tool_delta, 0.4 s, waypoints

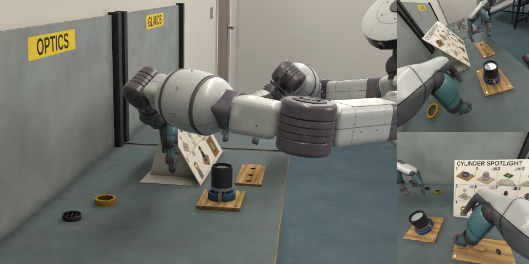R 132 457 1931, -17 84 -52, -95 -1 31, 48, tips 21 11 153, 21 104 155, 8 55 93. L -65 463 1679, 18 98 0, -3 0 -100, 44, tips 22 -13 153, 22 -101 155, 8 -54 93. Base. Camera 600, 0 22 97, 100 -1 0

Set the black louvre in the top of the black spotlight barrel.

R500500500500500500501t500500500i500500500m500500500 L454522500508508467495t500496500i500504500m500500499 B500500500
